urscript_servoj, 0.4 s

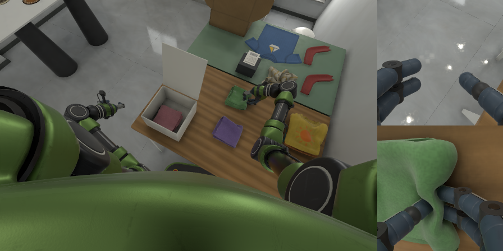R joints 20 21 71 57 -92 91, 607 -275 25, 10 27 -96, -32 -90 -29, 3, tips 0 -15 145, 12 5 147, -12 6 146. L joints 55 -10 124 50 -104 46, 409 457 135, 63 27 -73, 22 -96 -17, 40, tips 0 29 146, 12 -28 146, -12 -28 147. Torso joints 621. Base. Camera 88 8 821, 35 5 -93, 15 -99 0
servoj([0.3576, 0.3675, 1.2317, 0.9951, -1.6015, 1.5813]) # right
rq_move(249) # right
set_thumb([0.000, -0.015, 0.145]) # right
set_index([0.012, 0.005, 0.147]) # right
set_middle([-0.012, 0.006, 0.146]) # right
servoj([0.9568, -0.1828, 2.1658, 0.8752, -1.8180, 0.8058]) # left
rq_move(174) # left
set_thumb([0.000, 0.029, 0.146]) # left
set_index([0.012, -0.028, 0.146]) # left
set_middle([-0.012, -0.028, 0.147]) # left
set_torso([0.621])
set_base([0.000, 0.000, 0.0000])

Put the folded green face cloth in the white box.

servoj([0.2929, 0.3621, 1.3469, 0.9593, -1.6118, 1.7067]) # right
rq_move(254) # right
set_thumb([0.000, 0.017, 0.127]) # right
set_index([0.012, -0.020, 0.132]) # right
set_middle([-0.012, -0.017, 0.133]) # right
